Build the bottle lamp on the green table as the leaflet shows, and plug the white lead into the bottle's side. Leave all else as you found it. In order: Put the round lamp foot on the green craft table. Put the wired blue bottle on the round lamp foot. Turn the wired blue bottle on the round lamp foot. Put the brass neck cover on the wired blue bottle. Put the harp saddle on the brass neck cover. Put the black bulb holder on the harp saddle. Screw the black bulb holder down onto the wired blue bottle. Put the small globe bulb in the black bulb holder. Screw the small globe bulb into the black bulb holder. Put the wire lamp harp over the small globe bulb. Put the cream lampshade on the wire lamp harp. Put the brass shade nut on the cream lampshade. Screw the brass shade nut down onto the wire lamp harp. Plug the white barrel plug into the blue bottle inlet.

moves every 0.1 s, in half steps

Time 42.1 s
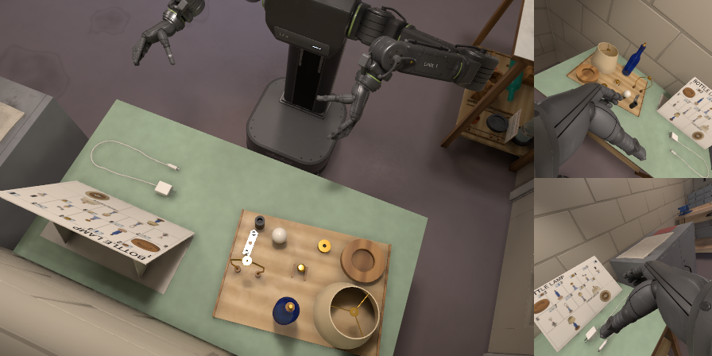C567 R430713427502542409400493495081t513490603i518589604m503590605r489590602l476588586e422718533 L545702375413548493471459586081t513510603i518411604m503411605r489410602l476412586e644700413

R500498502 L500498502
R500496502 L500496502
R500488502e500492498 L502488502e500490500
R502478502e500480498 L502478502e500480500
R502466502e500466500 L502466502e500466500
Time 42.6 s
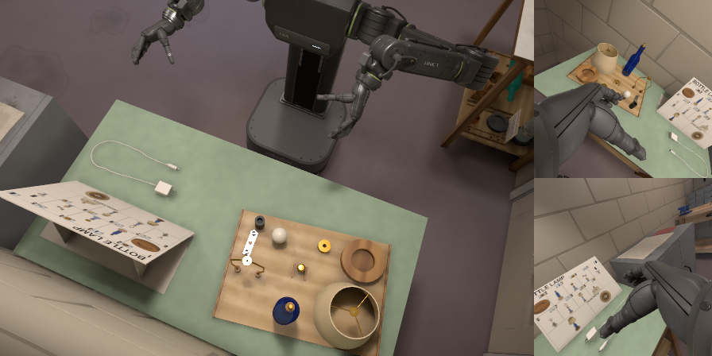C567 R430712427502542409400494495081t513490603i518589604m503590605r489590602l476588586e422717533 L544701375413548493471459586081t513510603i518411604m503411605r489410602l476412586e644699413

R502454502e500456498 L500456502e500456500
R500442502e499454496 L500444502e498448498
R500438502e499454494 L500438502e498446498
R500442502e499454494 L502440502e498448498
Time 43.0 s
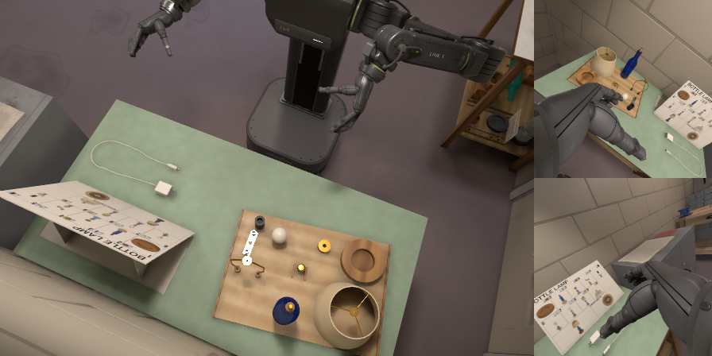C567 R430703427502542409400494495081t513490603i518589604m503590605r489590602l476588586e422709532 L544692375413548493471459586081t513510603i518411604m503411605r489410602l476412586e644691413

R502444502e499454496 L502444502e498448498
R502446502e500450498 L502446502e500448500
R502448502e500448500 L500448502e500448500
R500450502e500450500 L500450502e500450500
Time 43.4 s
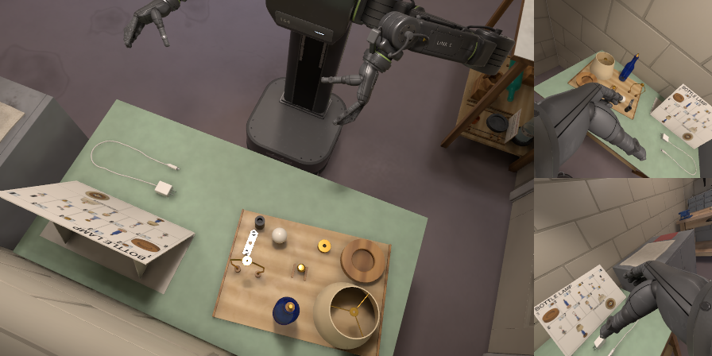C567 R430694427502542409400494495081t513490603i518589604m503590605r489590602l476588586e421701532 L545683375413548493471459586081t513510603i518411604m503411605r489410602l476412586e644682413

R500452502e500452500 L500452502e500452500
R500452502e500454500 L500452502e500452498
R502448502e500452498 L502448502e500450498
R502444502e500446498 L502444502e500446500
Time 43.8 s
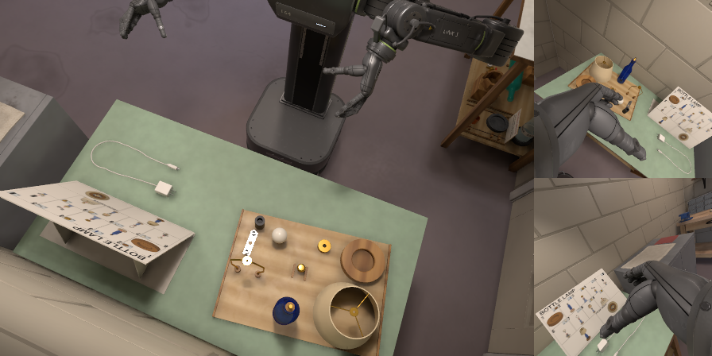C567 R430686427502542409400494495081t513490603i518589604m503590605r489590602l476588586e421693532 L544675375413548493471459586081t513510603i518411604m503411605r489410602l476412586e644674413

R502444502e500446500 L502444502e500446500
R501446504e500448500 L501448504e500448500
R501450504e500452500 L501450504e500450500
R500448502e500454498 L500448502e500450498
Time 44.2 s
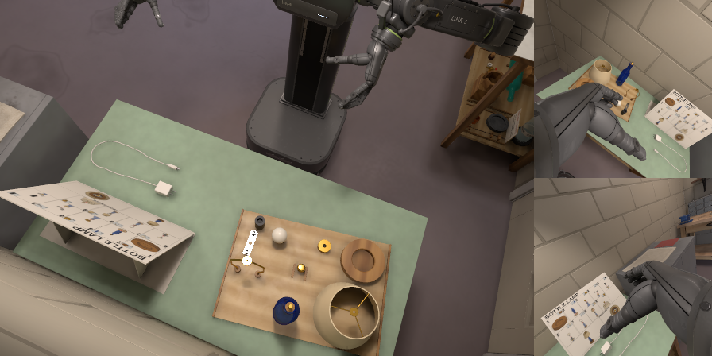C567 R430677427502542409400494495081t513490603i518589604m503590605r489590602l476588586e421684532 L545666375413548493471459586081t513510603i518411604m503411605r489410602l476412586e644665413

R500448502e500448498 L502446502e500448500
R502446502e500448498 L502446502e500448500
R502448502e500448500 L502448502e500448500
R502448502e500450500 L500448502e500448500
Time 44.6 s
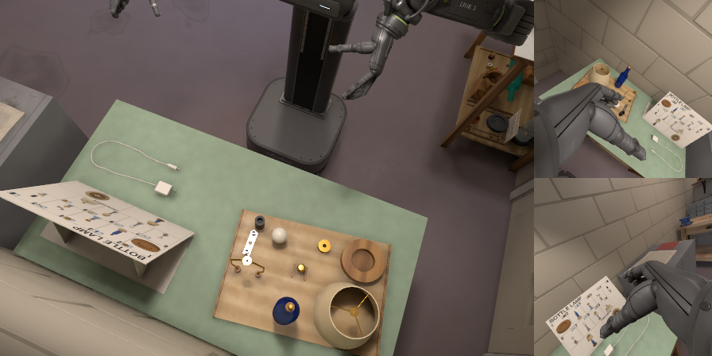C567 R430670427502542409400494495081t513490603i518589604m503590605r489590602l476588586e421675532 L545658375413548493471459586081t513510603i518411604m503411605r489410602l476412586e644657413

R500448502e500450500 L500450502e500450498
R500446502e500450500 L500448502e500448498
R500448502e500446500 L502448502e500446500
R502452502e500444502 L502450502e502448502
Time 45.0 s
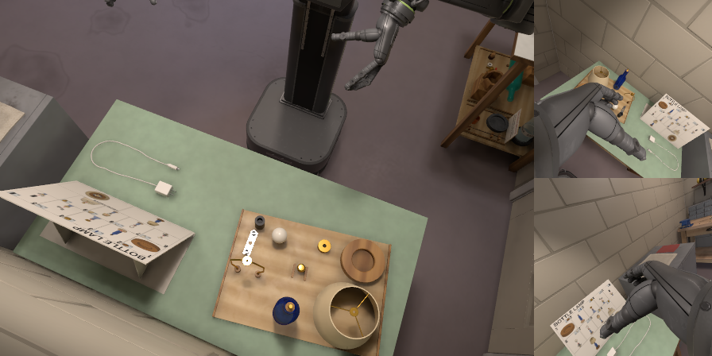C567 R430660427502542409400494495081t513490603i518589604m503590605r489590602l476588586e421667532 L544649375413548493471459586081t513510603i518411604m503411605r489410602l476412586e644648413

R503460504e501446506 L503460504e502454502
R503472504e501462504 L503472504e502468500
R500484502
hold
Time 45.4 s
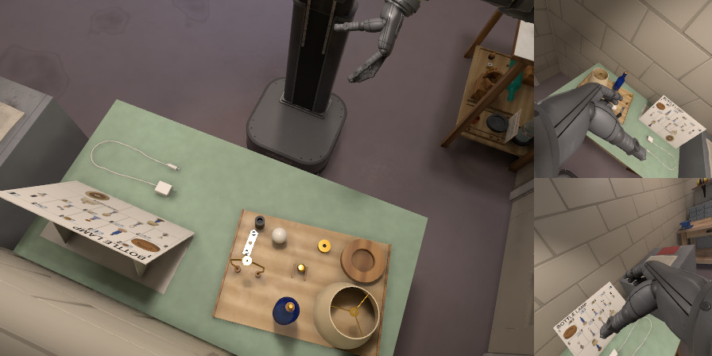C567 R430655427502542409400493495081t513490603i518589604m503590605r489590602l476588586e422659533 L545644375413548493471459586081t513510603i518411604m503411605r489410602l476412586e644642413

R500496502
hold
hold
hold
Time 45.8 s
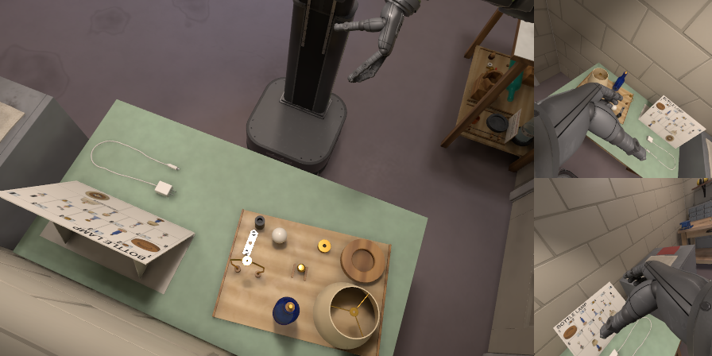C567 R430655427502542409400494495081t513490603i518589604m503590605r489590602l476588586e422659533 L545643375413548493471459586081t513510603i518411604m503411605r489410602l476412586e644642413

B504501498
L500498502 B513502492
B526504485
B538505479
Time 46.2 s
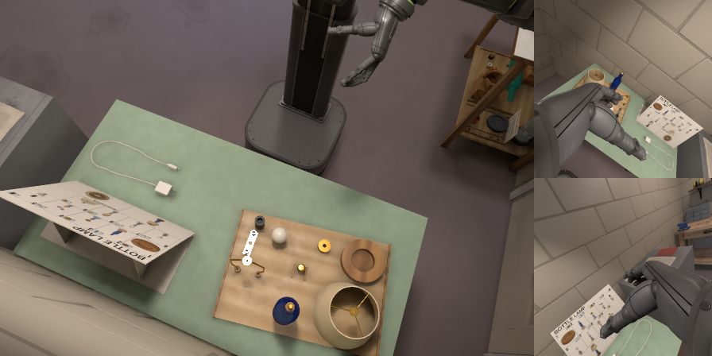C567 R426654425499541409400493498081t513490603i518589604m503590605r489590602l476588586e421659530 L539642370412548496473460587081t513510603i518411604m503411605r489410602l476412586e640642406

B546506474
B551507471
B551507471
B548506473
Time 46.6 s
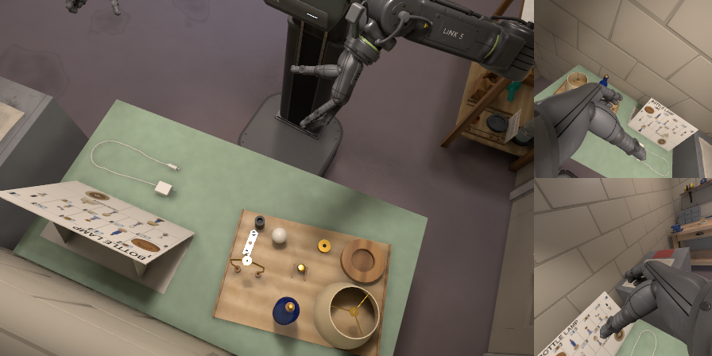C567 R413655413492542410400494506081t513490603i518589604m503590605r489590602l476588586e417659520 L522644350413548503480459589081t513510603i518411604m503411605r489410602l476412586e625642378

B541505477
B531504482
B518503489
hold
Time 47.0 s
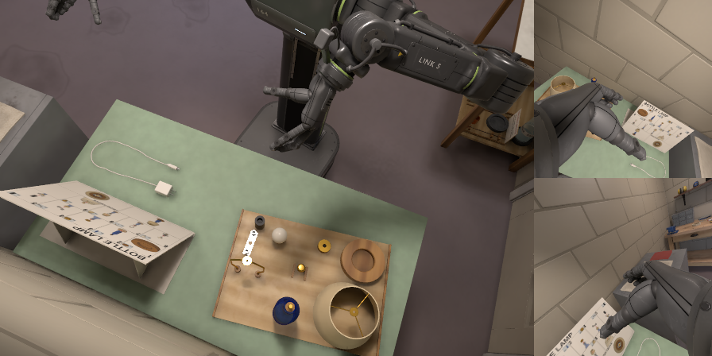C567 R404655407487542410401494512081t513490603i518589604m503590605r489590602l476588586e414659515 L509644338413549508485459590081t513510603i518411604m503411605r489410602l476412586e614642361

hold
hold
hold
hold
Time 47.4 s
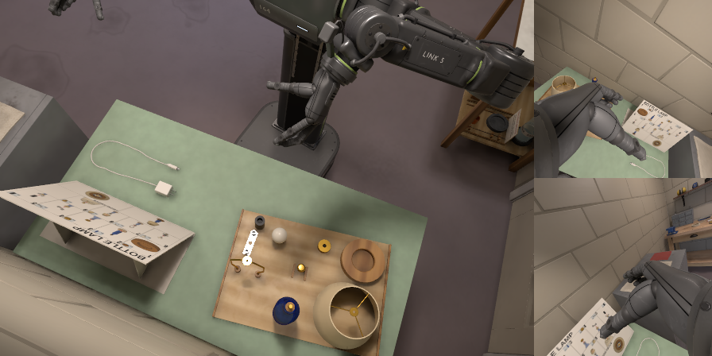C567 R405654410487542410401493512081t513490603i518589604m503590605r489590602l476588586e414659515 L510643340413548507485459590081t513510603i518411604m503411605r489410602l476412586e614642361

hold
hold
hold
hold
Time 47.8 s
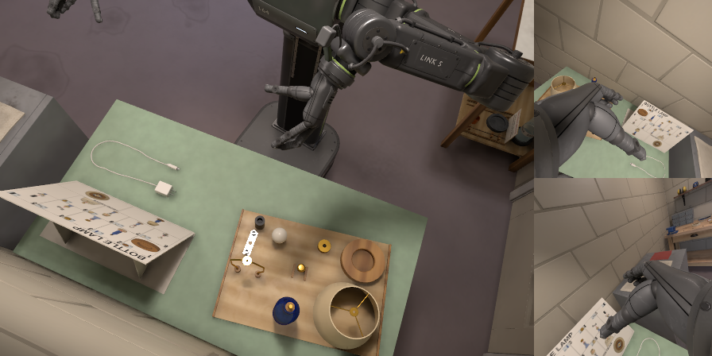C567 R405655408487542410401494512081t513490603i518589604m503590605r489590602l476588586e414659515 L510643339413548508485459590081t513510603i518411604m503411605r489410602l476412586e614642360

hold
R500500500 L500500500i501500500r500511501l500503502
Lm501500500r500539494l501520506
Li502500500m502500500r501552474l505547495
